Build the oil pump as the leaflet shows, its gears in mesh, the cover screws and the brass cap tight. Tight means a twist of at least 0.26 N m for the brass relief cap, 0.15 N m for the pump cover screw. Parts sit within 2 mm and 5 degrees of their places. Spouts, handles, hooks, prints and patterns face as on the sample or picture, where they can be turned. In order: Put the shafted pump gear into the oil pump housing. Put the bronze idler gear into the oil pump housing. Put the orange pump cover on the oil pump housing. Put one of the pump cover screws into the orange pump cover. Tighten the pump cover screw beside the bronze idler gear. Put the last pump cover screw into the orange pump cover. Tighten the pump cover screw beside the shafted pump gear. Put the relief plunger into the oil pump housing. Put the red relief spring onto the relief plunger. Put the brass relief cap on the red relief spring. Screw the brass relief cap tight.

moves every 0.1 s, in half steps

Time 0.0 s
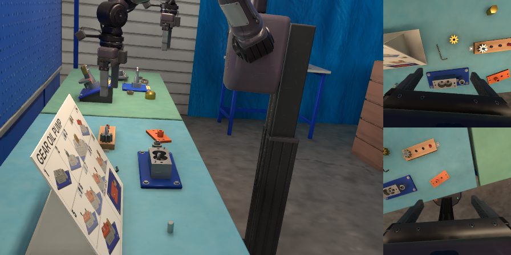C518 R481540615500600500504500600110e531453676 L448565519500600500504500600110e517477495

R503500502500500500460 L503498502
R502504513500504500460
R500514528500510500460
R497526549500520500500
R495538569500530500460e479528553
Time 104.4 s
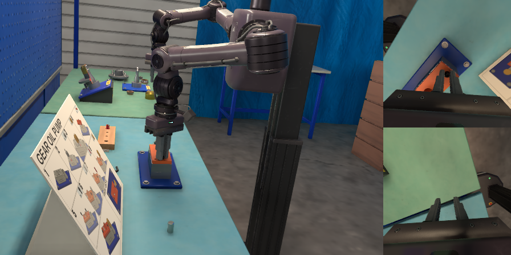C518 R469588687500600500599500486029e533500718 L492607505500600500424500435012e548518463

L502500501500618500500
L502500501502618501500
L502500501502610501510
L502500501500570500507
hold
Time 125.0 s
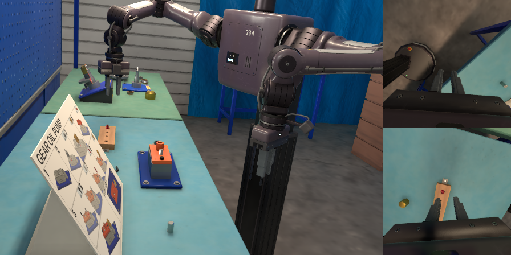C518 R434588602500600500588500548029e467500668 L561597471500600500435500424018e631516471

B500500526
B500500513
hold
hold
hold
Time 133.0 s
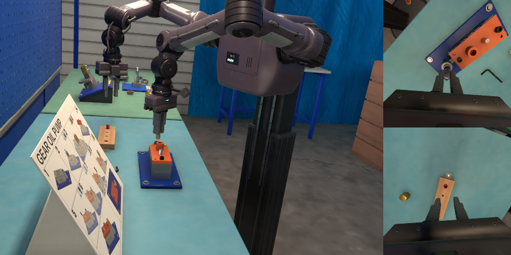C518 R434588598500600500586500551029e464500662 L485601541500600500442500418013e537501497

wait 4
L504498499
hold
hold
hold
L502506499
L503514501
L503518501
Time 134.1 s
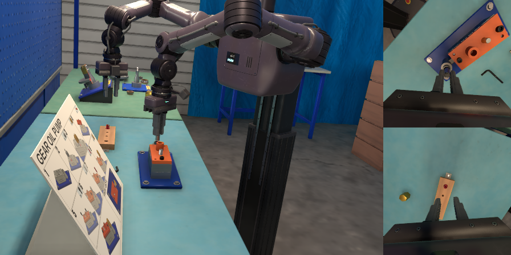C518 R434588598500600500586500551029e464500662 L485602541500600500442500419013e536502497

L503516501
L504510499
hold
hold
hold
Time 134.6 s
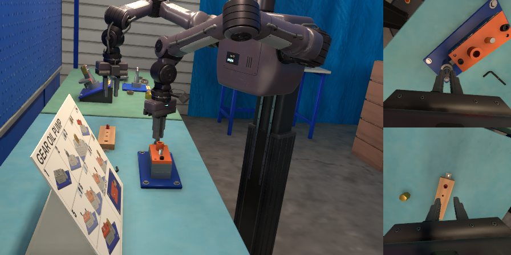C518 R434588598500600500586500551029e464500662 L485605541500600500442500419013e536503497

L502504499
L502512499
L502514499500500500500
L502512499500500500510
L502506499
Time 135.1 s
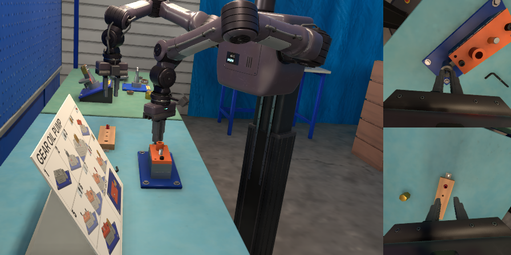C518 R434588598500600500586500551029e464500662 L485608541500600500442500419013e535505498

hold
hold
hold
hold
R502512499500504500500 L506482498
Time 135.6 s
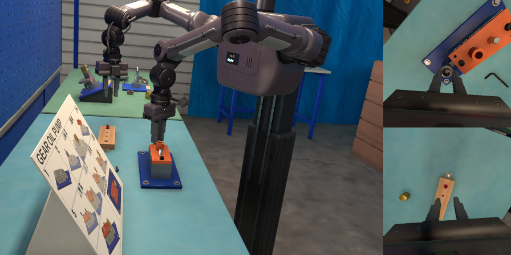C518 R433588598500600500586500551029e464500662 L485608541500600500442500419023e535505498

R499530498500510500500e489520491 L508464493
R499550496500518500500e484536489 L518458479
R497566497500524500500e483540487 L530462465
R497572497500526500500e484538484 L545470445
R499570496500524500500e485532482 L556478427
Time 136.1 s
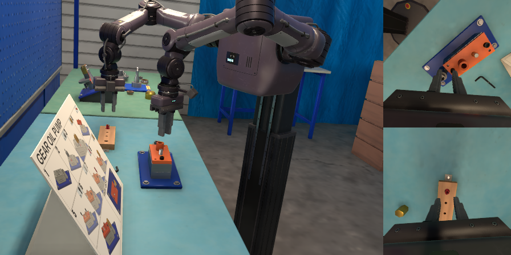C518 R432605597501600500594499533029e460508660 L492598532500600500442500418023e543499490

R501556497499514503500e490526489 L567488415
R504538499499504503500e494522494 L570494407
R504522501e495516491 L574498406
R503512501e496510495 L574500406
Re497506497 L574502404
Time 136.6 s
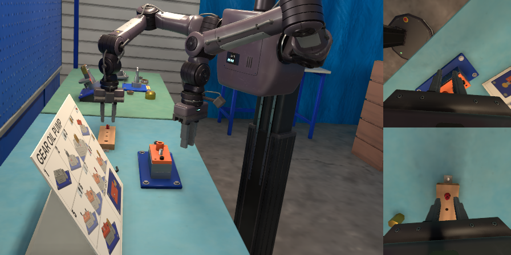C518 R432613597500600500596500529029e459513659 L511597506499600500442500419023e566496473

L572502405
L568502412
L562502420
L551500437
L535500455
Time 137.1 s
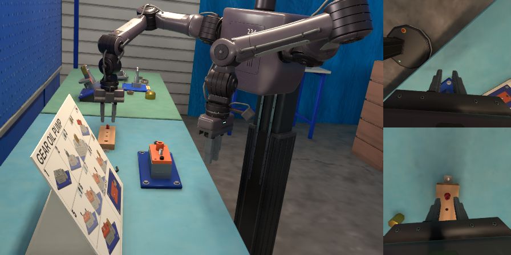C518 R432613597500600500596500530029e459514659 L527598485500600500442500419023e590496466

L518500477
hold
hold
hold
hold
hold
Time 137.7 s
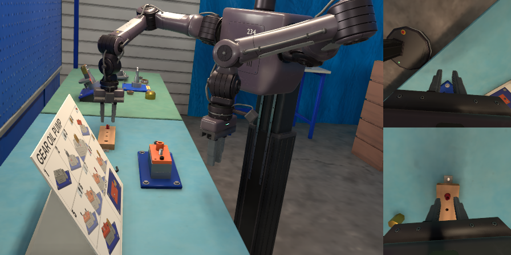C518 R432613597500600500596500530029e459514659 L528598483500600500442500419023e593497466

R504512501e498516494 Le501510502
R504526501
R503526503
R500518500
R503512501
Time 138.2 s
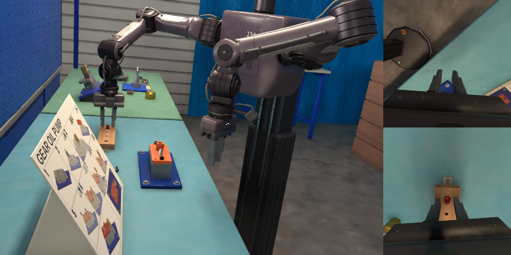C518 R432619597500600500596500530029e458516658 L528598483500600500442500419023e594498466

hold
hold
R503498501500500500480
hold
hold
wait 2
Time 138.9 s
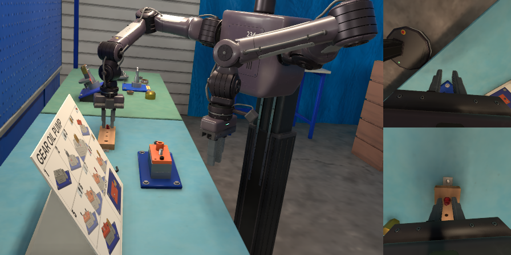C518 R432619597500600500596500530013e458517658 L528598483500600500442500418023e593498466

hold
hold
hold
R503478501500500500497
R504456499500500500497
R515448487500500500497
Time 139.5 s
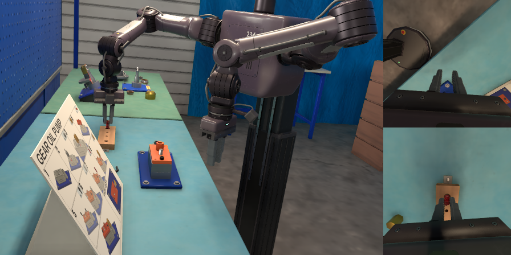C518 R432613596500600500596500530012e459516659 L528598483500600500442500418023e593498466

R531452473500500500497
R552454447500500500505
R572460425
R585466413e474474427
R590472409
